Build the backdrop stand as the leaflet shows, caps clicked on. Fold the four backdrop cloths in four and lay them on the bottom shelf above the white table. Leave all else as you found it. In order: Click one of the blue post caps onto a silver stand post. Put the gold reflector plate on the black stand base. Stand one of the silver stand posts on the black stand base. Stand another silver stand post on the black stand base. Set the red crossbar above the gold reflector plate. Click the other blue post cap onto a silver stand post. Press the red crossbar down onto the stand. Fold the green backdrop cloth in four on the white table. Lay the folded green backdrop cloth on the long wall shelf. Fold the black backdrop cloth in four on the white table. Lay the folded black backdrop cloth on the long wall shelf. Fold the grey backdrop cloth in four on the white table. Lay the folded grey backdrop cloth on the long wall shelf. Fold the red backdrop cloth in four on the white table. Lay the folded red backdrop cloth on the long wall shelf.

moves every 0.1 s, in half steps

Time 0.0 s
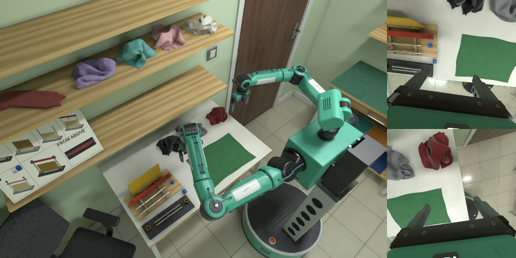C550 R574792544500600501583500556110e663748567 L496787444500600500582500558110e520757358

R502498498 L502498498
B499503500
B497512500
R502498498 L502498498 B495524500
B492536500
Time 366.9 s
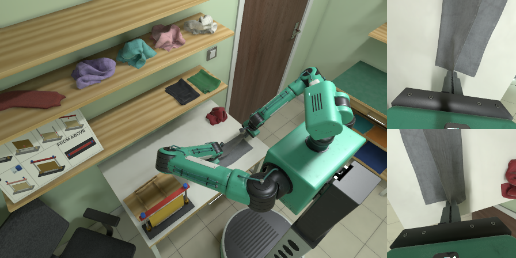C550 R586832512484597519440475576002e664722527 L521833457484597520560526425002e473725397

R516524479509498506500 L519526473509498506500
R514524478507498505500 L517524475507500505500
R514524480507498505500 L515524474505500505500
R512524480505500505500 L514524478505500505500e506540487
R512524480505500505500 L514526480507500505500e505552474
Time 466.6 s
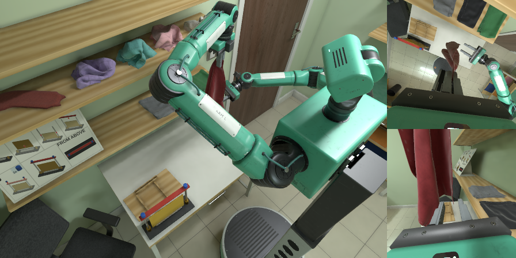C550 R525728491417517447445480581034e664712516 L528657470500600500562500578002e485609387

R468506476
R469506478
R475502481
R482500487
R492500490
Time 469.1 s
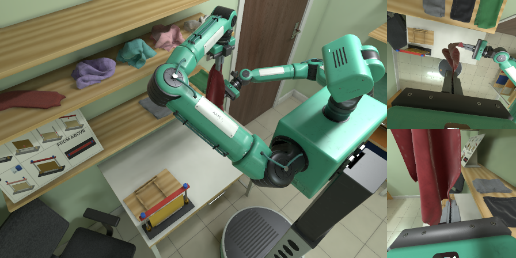C550 R527729491423532445438482576002e662703521 L527662469500600499579500561002e483613388

R538496513507494483500 L497520495500526500500
R538496513507494483500 L497520495500526500500
R536498513509494483500 L497522495500526500500
R536498513509494483500 L497522495500526500500
R536496513507496483500e510458510 L497524495500524500500
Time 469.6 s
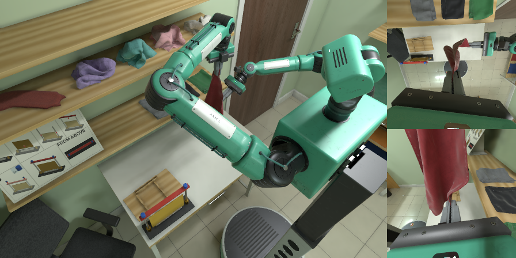C550 R537729496431547444432487572002e667693524 L526668469500600499591500541002e480617389

R536496513507498483500 L497522495500524500500
R535496510509498481500 L497524495500526500500
R535496510509498481500 L497526493500526500500
R535496510509496481500 L495526495500526500500
R535496510507498483500 L495528495500526500500
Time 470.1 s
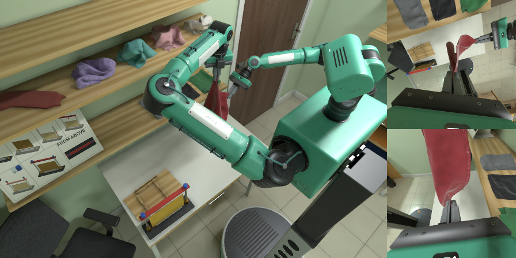C550 R546728500441561448429492570002e670683526 L525675468500600499598500519002e477623389

R535494510509500483500 L495530495500526500500e491520503
R535492510509500481500 L495532495500524500500e492518501
R537492511509500481500 L493532495500526500500
R535492510509500481500 L493532495500526500500
R533492508509500483500 L493534495500526500500
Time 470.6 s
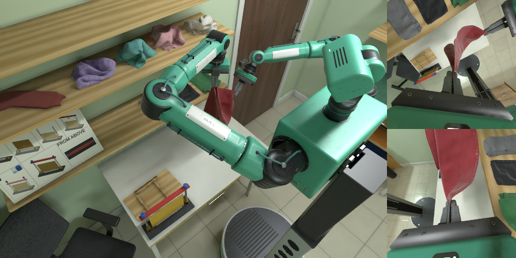C550 R555727503451574454429498571002e674675526 L523684468500600499600500496002e475628389

R531492508509500483500e502468502 L493534495500524500500
R533492510509502481500 L493536495500526500500
R533492510511504482500 L493534493500526500500
R531492508511504482500 L493534495500526500500
R530490505511502484500 L495534495500526500500
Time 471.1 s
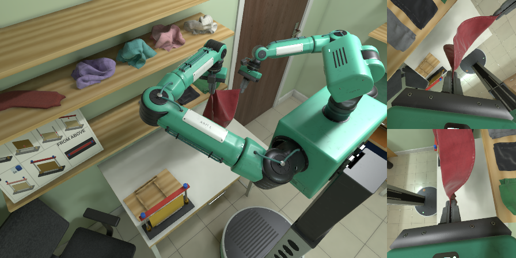C550 R563725506463585462431502573002e676667527 L521693467500600499596500473002e472634389

R527492507511502484500 L495534495502526500500e494518501
R527492507511504482500 L493534495502524500500
R525492507511504482500 L493532495500524500500
R526492505511504482500 L493532495500526500500
R526492505511504484500 L493532495500526500500
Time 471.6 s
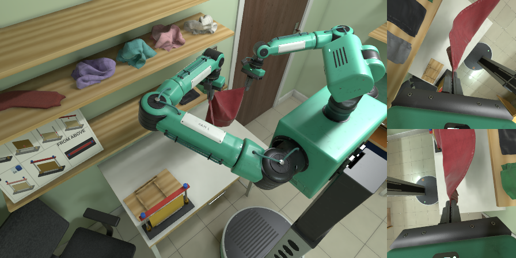C550 R570724509475593473434504575002e676661526 L519703467500600500587500451002e470640389

R525492507513504484500 L495532495500526500500
R523492506513504484500 L495534495500526500500
R524492504513504484500 L495532495500526502500
R524492504513506484500 L495534495500526500500
R522492504515506484500e482478501 L495532495500524500500
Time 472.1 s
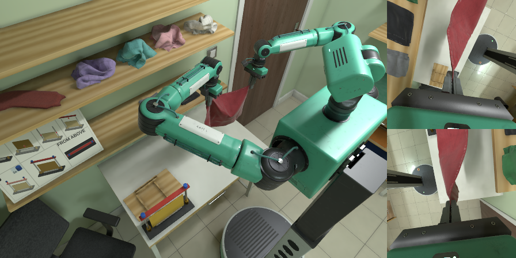C550 R576722511487598485439504579002e676657526 L518712467500600500574500433002e469646389

R522492504515504484500e480476500 L495532495500524500500
R522490504515504484500 L495534495500526500500
R520490504515506484500 L495534495500526500500e498516502
R518492503515506484500 L495530495500524500500
R512494502 L496518497502516500500
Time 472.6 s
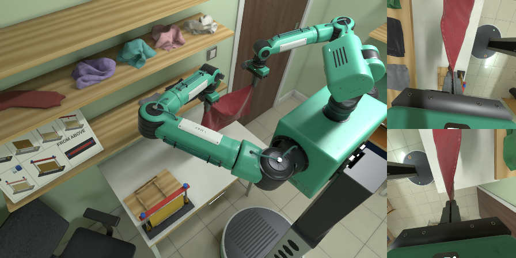C550 R581720513500600499442501582002e672651526 L516720466500600500558500418002e468650389

hold
hold
hold
L501498496
hold
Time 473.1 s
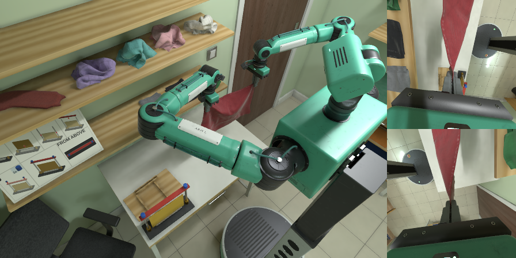C550 R581720513500600499442501582002e672651526 L516721466500600500557500418002e468651388

R501502496 L501502496
R501512496e494514501 L501512496e503516505
R501528496e494530501 L500528498e503532505
R500542498e494544501 L500542498e501546504
R500550498e493548503 L500550498e503548505
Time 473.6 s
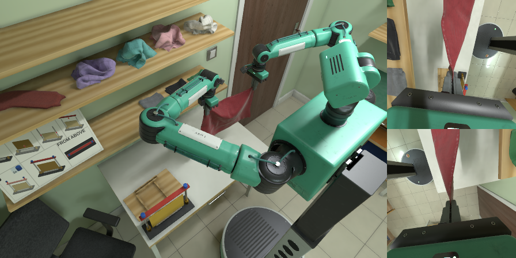C550 R581727513500600499443501582002e672656526 L516728466500600500557500418002e468656389

R500552498e493550503 L500552498e503550505
R501546496e494548501 L501546496e501550504
R501540496502500500500e494544501 L501540496500500500500e501548504
R501538496e494544501 L501540496e501546504
R501538496e494544501 L501540496e501544504
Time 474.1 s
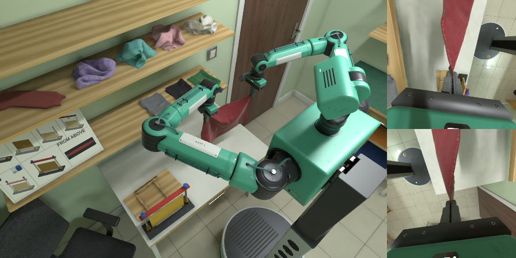C550 R581740513500600500442500582002e672668526 L516740466500600500557500418002e468668389

R500538498e496542501 L500538498e501542504
R500536498e496538501 L500536498e501540504
R500534498e496536501 L500534498e501538504
R501530496e496534501 L501530496e502536502
R503532496e496536501 L501532496e502538502
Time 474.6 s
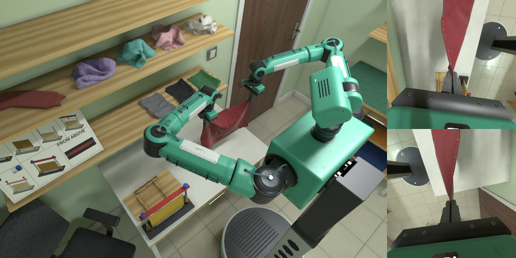C550 R581748513500600500442500582002e672678526 L516749466500600500557500418002e468678389

R502528498e496534499 L501528496e502536502
R500518498e496528499 L500518498e502528502
hold
hold
hold
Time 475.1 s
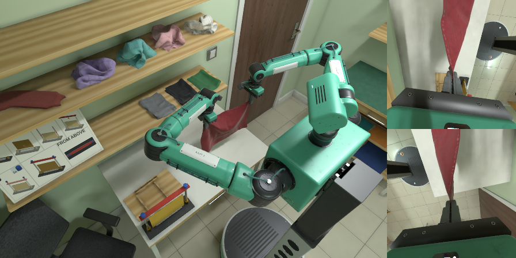C550 R581752513500600500442500582002e672683526 L516753466500600500557500418002e468683389

hold
hold
hold
hold
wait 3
R508512489 L506512487
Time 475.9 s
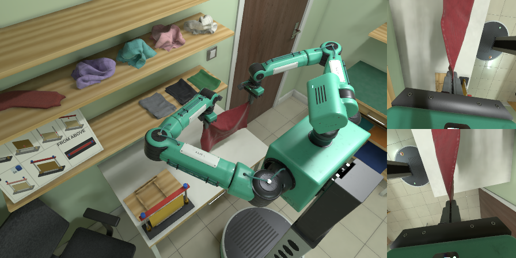C550 R581753513500600500442500582002e672683526 L516753466500600500557500418002e468683389

R516526481 L512528478
R526544470 L519546465
R531556463 L522556455
R534562457 L525564452
R534564457 L525566452
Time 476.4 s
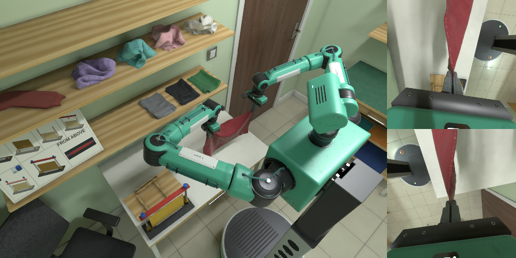C550 R588765506500600500442500582002e675689526 L521765458500600500557500418002e466689386

R532562459e506528501 L525564454e499530496
R531562461e504522501 L524562456
R526560468 L521560463
R519558475 L516560470
R511556482498500500500 L508558481
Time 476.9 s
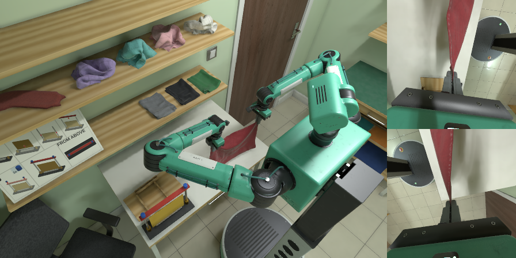C550 R595781497500600500442500582002e677696526 L527782448500600500557500418002e465697385

R506552489 L504554491
R500548502 L498548502
R492542513 L490542512
R481534525 L481532527
R473526538 L473526538
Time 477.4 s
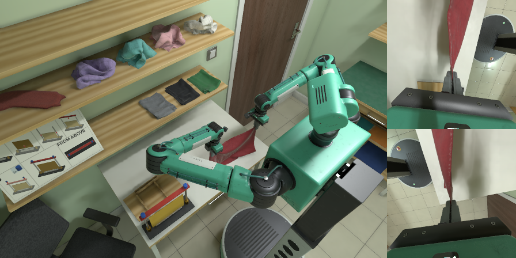C550 R593794499501600499442501582002e674702527 L525794450500600500557500418002e466705387

R470524543e469506504 L470524541
R470528541 L470526541e512510525
R472532540 L472530542
R473534538 L472532540
R473538538 L473538538
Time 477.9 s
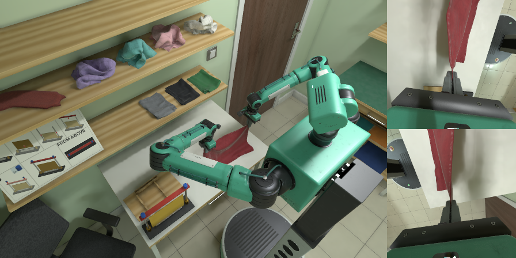C550 R586802511501600499442501582002e666705528 L517802461500600500557499418002e469709392

R473538538 L472538540
R473540538 L472540540
R473540538 L472538540502500502500
R473540538 L473538538
R473540538 L473538538e521524528
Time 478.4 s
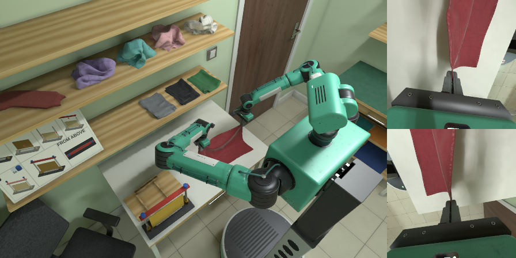C550 R578813521501600499442501582002e658711527 L510813472500600500558500418002e473716398

R473540538 L473538538e523522531
R473538538e458524494 L473538538
R479530529e462518495 L478530531
R484522519 L486520522
R492510509 L492510509
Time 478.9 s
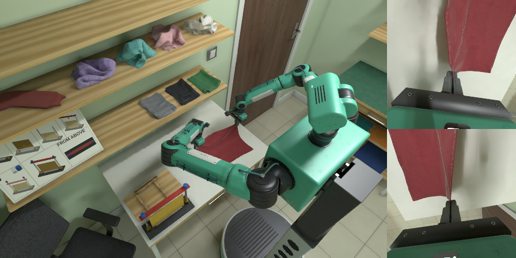C550 R572822530501600499442501582002e650717526 L504822480500600499558499418002e478721404

L498500502
hold
R502498498
hold
hold
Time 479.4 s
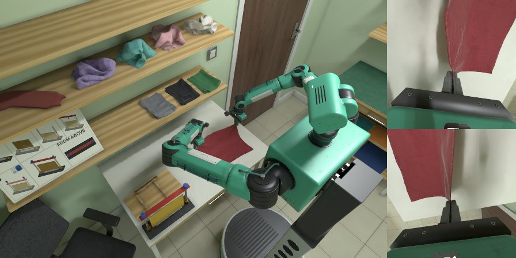C550 R572823531500600499442501582002e650717526 L503823481500600500558500418002e478721404

hold
R500498498 L502498500
hold
hold
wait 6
R508500491504500503500 L506500489504502503500
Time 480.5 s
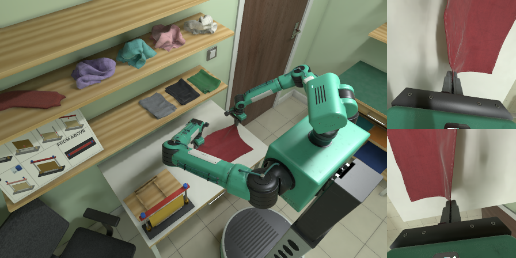C550 R572823531500600499442501582002e649717526 L504823481500600500558500418002e478722405

R514500480506500503500 L512502480505502505500
R525502466509500506500 L520506467509502506500
R530504459511502506500 L524506460511500506500
R530510457511502508500 L526510456511500506500
R528512458511502508500 L526514458511502508500
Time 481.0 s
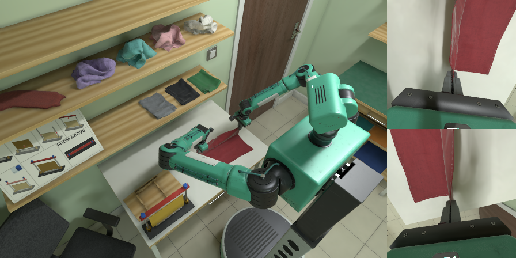C550 R577824523495600507443491582002e656717526 L508825474495600508557509418002e475721399

R528518460511500508500 L526520460511502508500
R527520462511500508500e517512497 L523522462511502506500
R527522464511502508500 L523524464511502506500
R525524464513502508500 L523524465513502508500
R523524465513500508500 L520524467513502508500e502522490
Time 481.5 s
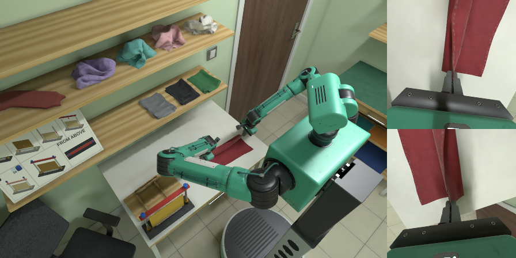C550 R584830515489598516445480581002e662721525 L514830466489598517555520419002e473726394

R520522469511500506500 L520524469511500508500
R519522473509502506500 L517526473509500506500
R517524475507502505500 L515526474507502505500
R514524476507500505500 L512524478507502505500
R514522480507500505500 L514524480507500505500
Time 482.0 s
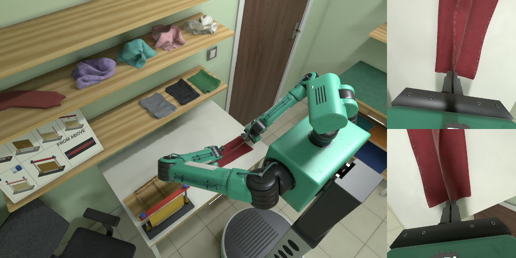C550 R589837507483595525446470579002e666729523 L519837458482595526553531421002e474732391

R514522480508500503500 L514524480508500503500
R514522480508500503500 L514524480508500503500
R509518483506500503500 L509518485506502503500
R508512487504500503500 L506512489504502503500
R503506492 L503504494504500503500
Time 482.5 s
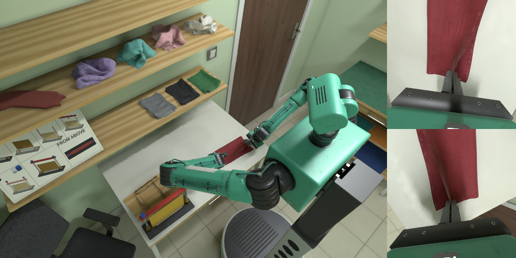C550 R592842503480593530447464577002e667734521 L521843454480593531551537422002e475738388

L503502496
hold
hold
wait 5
L501498496
R503498492 L504500491
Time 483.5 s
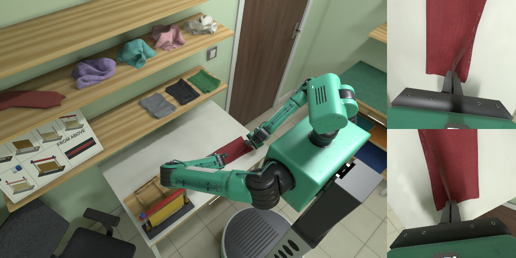C550 R592843503480593530447464577002e667735521 L522843454479593531551538423002e476738388

R506500489502502502514e498500500 L506500487500500500514
R506500489e496502499
R503498494500500500500 L501498494
L500500498
R500498498 L500498498
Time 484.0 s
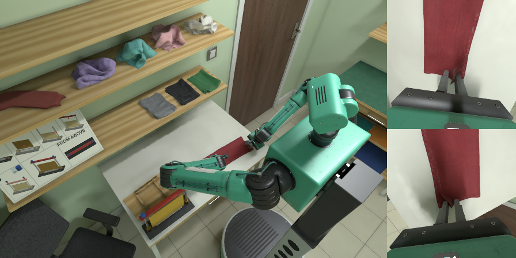C550 R593843501480593530448464577016e667735521 L522843452479593531551538423016e476739387

R506498491 L505498493
R511496484 L511496484e500498500
R517494475 L517496473e498500498
R520490471 L520490469498500500500
R517476475494500497500 L517476473494500497500
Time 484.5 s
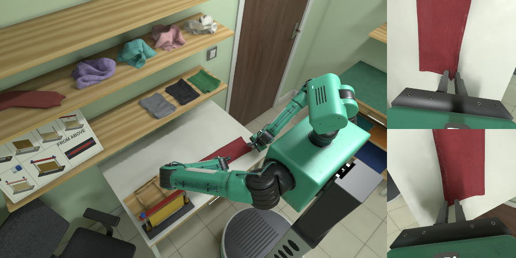C550 R596841496480593530448464577016e669736520 L526842447479593530552537423016e475739386

R511458484489500492500 L509458485489500492500
R503442492486500489500 L505442497484500489500
R496436497482500489503 L501436504482500489503
R488446498483508493500 L504446513483508491500
R483464493488518498500e484480507 L507464519487518494500
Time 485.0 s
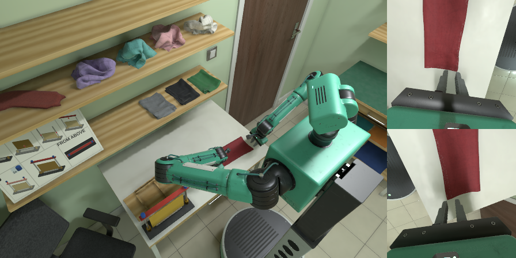C550 R595828495488598517449479583019e671726523 L527829448488598518550521416019e471728388

R478482486493528503500 L511480526491528494500
R474490485495532505506 L514492533492532497506
R473498483497534508500 L516498535494534497500e516478546
R471500482497534508503 L516500535494534497503
R469502482497534508500 L516500535494536497500
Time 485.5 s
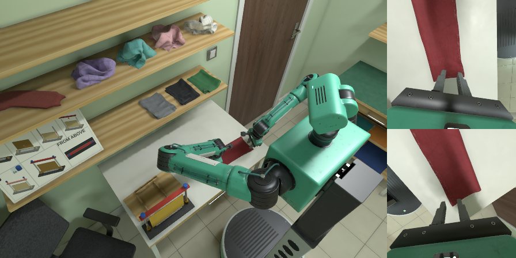C550 R588827491487598517477481595028e667730523 L531827458497599514524514404028e474722398

R471502482497534508503 L516502535494536497503
R471502482497534508500 L514502535494534497500
R471502480497534508503e475524491 L514502535494534497503
R471502482497534508500 L516500535494534497500
R471502482497534508504 L516500535494534497503
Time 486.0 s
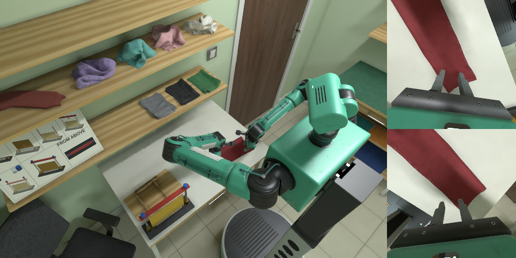C550 R580828487486598517508484598038e662737520 L535828467504600509493509401037e480719407

R471502482497534508500 L516500535494534497500
R471500480497534508503 L516500535494536497504
R471500482497534508500 L516500535494536497500
R471502482497534508503 L516502533494534499503e532506534
R471502482497534506500 L514502533494534499500e534508535
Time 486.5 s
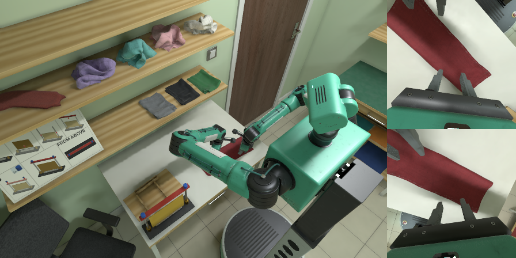C550 R573829483486597519539488591044e657744517 L539829477508600501462504407044e487720416

R471502482497532506503 L516500533494536497503e533510530
R471502482497534508500 L516500533494536497500
R471502482497534508503e476524486 L514500533494534497503
R471500480497534508500e474524485 L514500533494534497500
R469500482497534508503e475524483 L514500533494536497503
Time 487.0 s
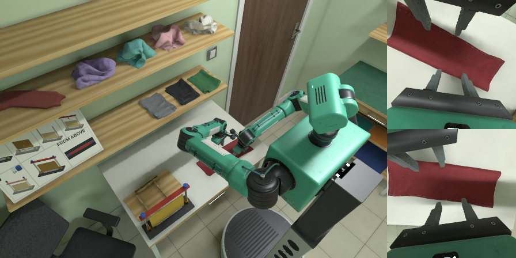C550 R565829478485597520566495575053e651751513 L543830486510599493435501424053e495723423

R471502482497534508500 L516500535494536497500
R473502483497532508500 L514500533494534499500
R476500486497526506500 L511500526496528499500
R484500489499518504500 L509498520498520500500
R491498492500510502500 L504498509498510500500
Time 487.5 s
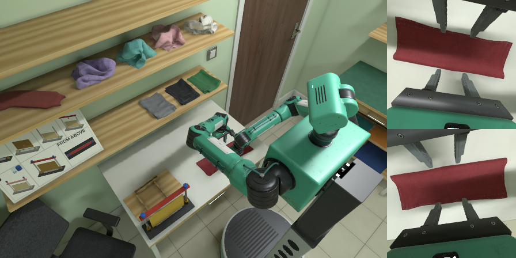C550 R559830475485597521582500558053e646757508 L546831493510599486418500443053e505727429

R497498495500504502503 L502498500500502500503
hold
hold
hold
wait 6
R500508498 L501508496
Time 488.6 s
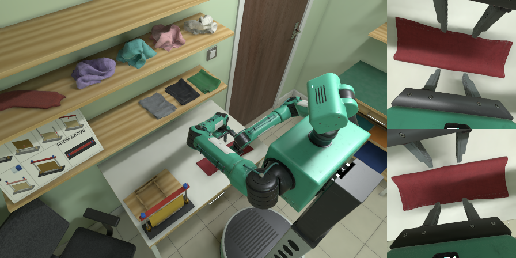C550 R559830475485597521582501557056e646758507 L546831493510599486418500442056e506727430

R500518498 L501518494500502500500
R498530498 L501530492498502498500e518522503
R498538500 L501536494
R500540500500502500500 L503538494
R500536498 L501536494
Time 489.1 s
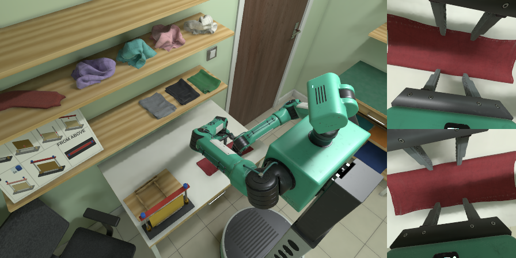C550 R558839476485597521583500556056e646761505 L546840492511598485418500443056e509733430

R500528498e493508495 L501528496500502500500
R500524498e492504497 L503524496
R500518498 L500518498500500500500
R501514496 L500512498
R500506498 L498504498
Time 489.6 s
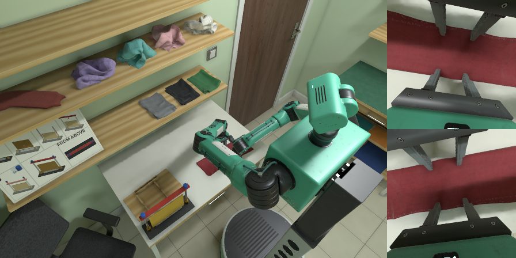C550 R558845476485597521583501556056e645763503 L546845492511598484417500444056e512737430

hold
hold
hold
R500504498 L500504498
R500508498 L500508498
R500508498
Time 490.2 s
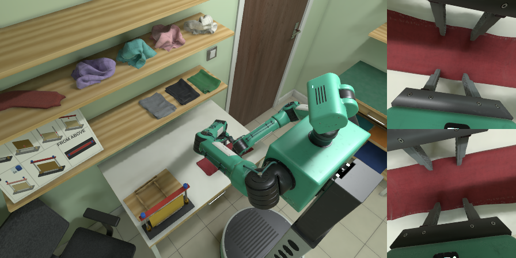C550 R558846476485597521583501556056e645763503 L546847492511598484417500443056e513738429

R500502498 L500502498
hold
hold
hold
L500500498
L500502498
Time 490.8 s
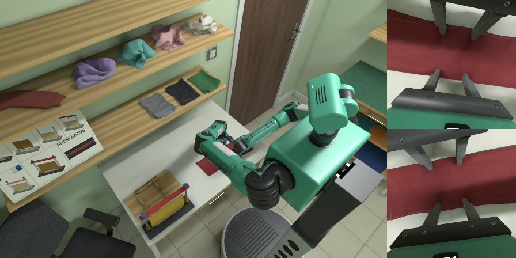C550 R558846476485597521583500556056e645763503 L546848492511598484418500443056e514739429

R500502498
hold
hold
L500502498
L500504498
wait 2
R500502498500500500490 L501504496500500500490
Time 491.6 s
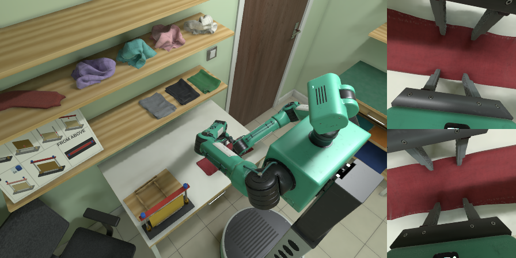C550 R558846475485597521583500556056e645763503 L546848492511598485417500444056e514740429

hold
R500500498500500500497
L499504496500500502497
hold
hold
